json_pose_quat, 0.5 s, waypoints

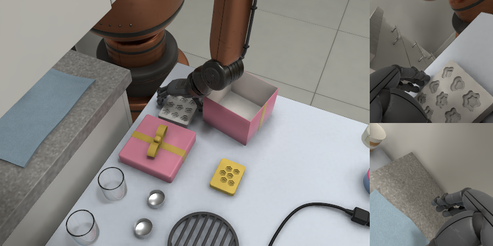R 589 83 280, 0 0 -100, 100 0 0, 81, tips 13 -10 103, 18 89 104, 3 90 105, -11 90 102. L 299 339 12, -7 -3 -100, -5 100 -3, 81, tips 13 13 101, 18 -92 102, 3 -95 102, -11 -93 101. Camera 860 634 743, -55 -28 -79, -44 90 -2
{"right": {"position": [0.589, 0.083, 0.280], "rotation": [0.000, 0.707, 0.707, 0.000], "gripper": 0.081, "thumb": [0.013, -0.010, 0.103], "index": [0.018, 0.089, 0.104], "middle": [0.003, 0.090, 0.105], "ring": [-0.011, 0.090, 0.102]}, "left": {"position": [0.299, 0.339, 0.012], "rotation": [0.036, 0.022, -0.999, 0.014], "gripper": 0.081, "thumb": [0.013, 0.013, 0.101], "index": [0.018, -0.092, 0.102], "middle": [0.003, -0.095, 0.102], "ring": [-0.011, -0.093, 0.101]}}

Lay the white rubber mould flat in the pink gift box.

{"left": {"gripper": 0.067, "thumb": [0.012, 0.007, 0.103], "index": [0.018, -0.079, 0.106], "middle": [0.003, -0.083, 0.105], "ring": [-0.010, -0.083, 0.102]}}
